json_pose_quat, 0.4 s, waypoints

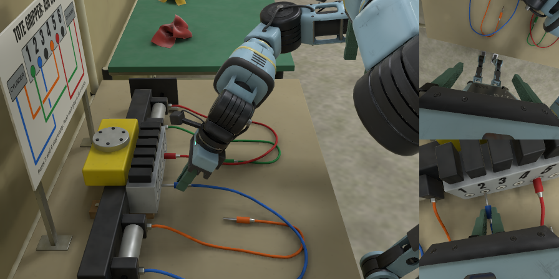R 619 -24 59, 50 0 -87, 0 -100 0, 12. L 309 66 377, 0 0 -100, 0 -100 0, 110. Camera 537 752 713, 2 -82 -57, -100 -2 -2
{"right": {"position": [0.619, -0.024, 0.059], "rotation": [0.001, -0.966, 0.001, -0.257], "gripper": 0.012}, "left": {"position": [0.309, 0.066, 0.377], "rotation": [0.000, 1.000, 0.000, 0.000], "gripper": 0.110}}

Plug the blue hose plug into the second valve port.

{"right": {"position": [0.647, -0.023, 0.059], "gripper": 0.000}}
